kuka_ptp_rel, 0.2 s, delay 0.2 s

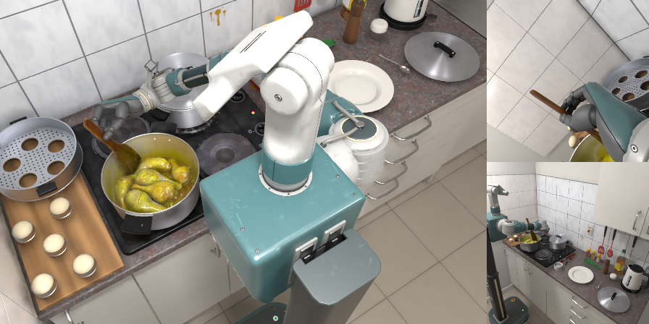R joints 81 7 -122 53 32 66 140, 520 187 246, -78 62 -1, 62 78 7, 2, tips 17 38 125, 24 56 125, 7 54 123, -10 43 56, -22 42 51. Torso joints 883. Base. Camera -227 243 1084, 49 -30 -82, -52 -85 -1

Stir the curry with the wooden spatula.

PTP_REL {A1 -1.12, A2 -3.52, A3 -0.54, A4 -5.76, A5 -1.58, A6 6.05, A7 2.13}
GRIP(0.0)
SET_thumb({thumb_x -1.5, thumb_y -0.2, thumb_z 0.1})
SET_middle({middle_x 0.0, middle_y -3.0, middle_z -2.7})
